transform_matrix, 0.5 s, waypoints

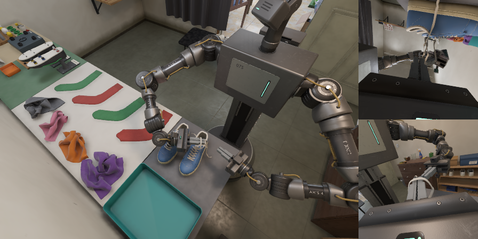R 434 -29 183, -56 83 0, 83 56 0, 1. L 402 57 151, -10 -99 -8, 99 -10 0, 3. Base. Camera 767 147 920, -41 -39 -83, -65 76 -4
right matrix: 0.002 0.829 -0.559 0.434 -0.001 0.559 0.829 -0.029 1.000 -0.001 0.001 0.183; gripper: 0.001
left matrix: 0.010 0.995 -0.103 0.402 0.078 -0.104 -0.992 0.057 -0.997 0.002 -0.078 0.151; gripper: 0.003
base: 0.000 0.000 0.000

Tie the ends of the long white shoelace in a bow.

right matrix: 0.000 0.829 -0.559 0.434 0.007 0.559 0.829 -0.029 1.000 -0.004 -0.006 0.183; gripper: 0.000
left matrix: 0.000 0.979 -0.202 0.441 0.008 -0.202 -0.979 0.045 -1.000 -0.001 -0.008 0.133; gripper: 0.006
base: 0.000 0.000 0.001
